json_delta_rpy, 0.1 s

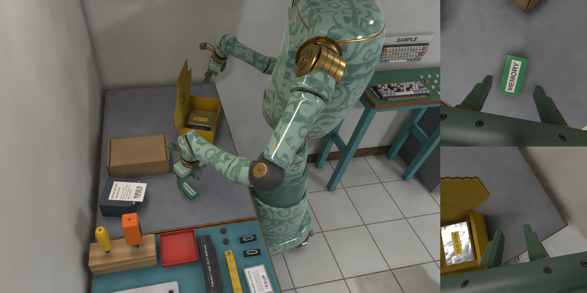R 406 -247 135, 40 -10 -91, 0 -99 10, 32. L 379 306 56, 5 -4 -100, -66 -75 -1, 68. Base. Camera 229 1007 990, 5 -69 -72, -99 -13 6

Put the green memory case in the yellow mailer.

{"left": {"position": {"x": 0.1, "y": 0.0, "z": -8.5}}}
